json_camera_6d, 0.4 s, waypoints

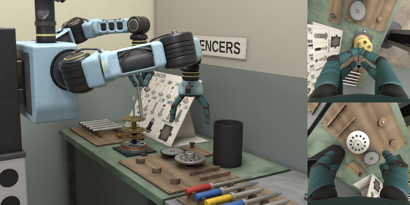R 125 54 1521, 0 98 19, -99 -3 17, 107, tips 19 -61 131, 19 62 131, -19 61 131, -19 -61 131. L -48 -75 1698, 4 99 15, -70 13 -70, 0, tips 19 4 131, 19 -9 130, -19 -12 131, -19 14 131. Base. Camera 502, 0 -98 -18
{"right": {"position": [0.125, 0.054, 1.521], "rotation": [-0.172, 0.184, -0.968, -0.985, -0.033, 0.168], "gripper": 0.107, "thumb": [0.019, -0.061, 0.131], "index": [0.019, 0.062, 0.131], "middle": [-0.019, 0.061, 0.131], "ring": [-0.019, -0.061, 0.131]}, "left": {"position": [-0.048, -0.075, 1.698], "rotation": [0.709, 0.079, -0.701, -0.704, 0.132, -0.697], "gripper": 0.000, "thumb": [0.019, 0.004, 0.131], "index": [0.019, -0.009, 0.130], "middle": [-0.019, -0.012, 0.131], "ring": [-0.019, 0.014, 0.131]}, "base": [0.000, 0.000, 0.000]}

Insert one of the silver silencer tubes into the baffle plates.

{"right": {"position": [0.125, 0.054, 1.522], "rotation": [-0.172, 0.183, -0.968, -0.985, -0.032, 0.169], "gripper": 0.106, "thumb": [0.019, -0.061, 0.131], "index": [0.019, 0.062, 0.131], "middle": [-0.019, 0.062, 0.131], "ring": [-0.019, -0.061, 0.131]}, "left": {"position": [-0.033, -0.042, 1.689], "rotation": [0.709, 0.082, -0.701, -0.705, 0.129, -0.698], "gripper": 0.000, "thumb": [0.019, 0.002, 0.129], "index": [0.019, -0.006, 0.129], "middle": [-0.019, -0.007, 0.129], "ring": [-0.019, 0.008, 0.129]}, "base": [0.000, 0.000, 0.000]}
